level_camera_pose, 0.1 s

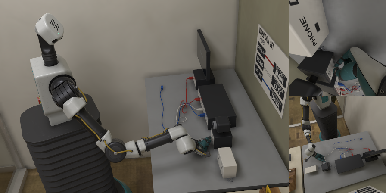R 212 1151 1226, 63 2 77, -3 100 1, 0, tips 15 40 124, 17 56 125, 7 45 63, -10 43 56, -22 42 51. Base. Camera 1192, -6 57 82, 100 10 0
R553788557563502577497600501000t500500500i500500500m500500500r500500500l500500500 B500500500

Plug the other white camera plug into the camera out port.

R553788556563501577497600501000t506524489i505473486
